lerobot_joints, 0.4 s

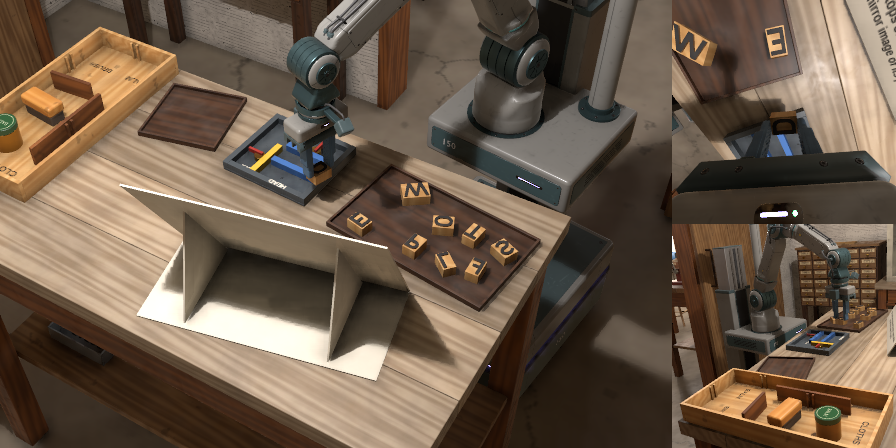R joints 8 23 -6 95 3 62 -94, 555 -106 83, 0 1 -100, 98 -19 0, 37. Torso joints 370. Camera 1511 743 1224, -54 -45 -71, -63 77 -2
{"j1.pos": 7.8, "j2.pos": 22.6, "j3.pos": -5.8, "j4.pos": 95.4, "j5.pos": 2.9, "j6.pos": 62.3, "j7.pos": -93.7, "grip.pos": 33, "t1.pos": 370.1}

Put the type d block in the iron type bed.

{"j1.pos": 13.4, "j2.pos": 25.9, "j3.pos": -3.5, "j4.pos": 93.3, "j5.pos": 1.9, "j6.pos": 60.7, "j7.pos": -111.9, "grip.pos": 0, "t1.pos": 370.1}
